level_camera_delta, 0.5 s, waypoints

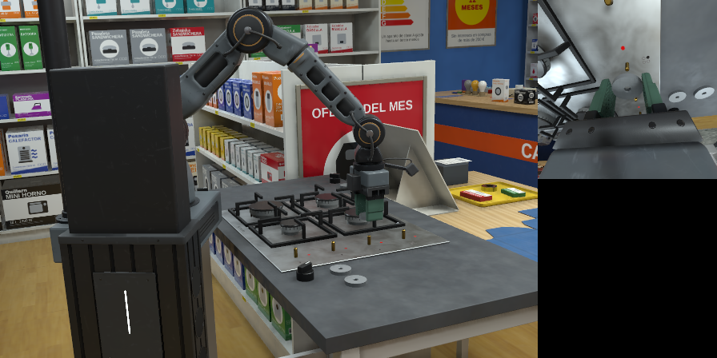R 212 387 1311, 0 100 0, 29 0 -96, 43. Base. Camera 470, -1 22 98, 100 5 0

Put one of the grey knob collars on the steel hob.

R500539500500498500488 B500500500
